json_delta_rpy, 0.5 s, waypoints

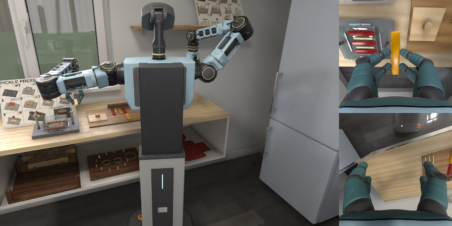R 348 -218 317, 0 0 -100, 0 100 0, 112, tips 19 -66 131, 19 66 131, -19 66 131, -19 -66 131. L 305 486 169, 1 -1 -100, 29 -96 1, 16, tips 19 16 131, 19 -17 131, -19 -16 131, -19 16 131. Base. Camera -1097 62 656, 92 -9 -38, -10 -100 1

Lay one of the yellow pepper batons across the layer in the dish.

{"right": {"position": {"x": 0.2, "y": 0.3, "z": 0.0}, "rotation": {"roll": -0.1, "pitch": 0.0, "yaw": 0.0}}, "left": {"position": {"x": -41.3, "y": 117.7, "z": -0.9}, "rotation": {"roll": 0.4, "pitch": 0.4, "yaw": 0.1}, "grip": 0.01, "thumb": {"thumb_x": 0.0, "thumb_y": -3.3, "thumb_z": -1.1}, "index": {"index_x": 0.0, "index_y": 5.8, "index_z": -2.1}, "middle": {"middle_x": 0.0, "middle_y": 4.9, "middle_z": -1.4}, "ring": {"ring_x": 0.0, "ring_y": -5.3, "ring_z": -1.5}}, "base": {"forward": 0.0, "left": 0.1, "turn_left": 0.0}}
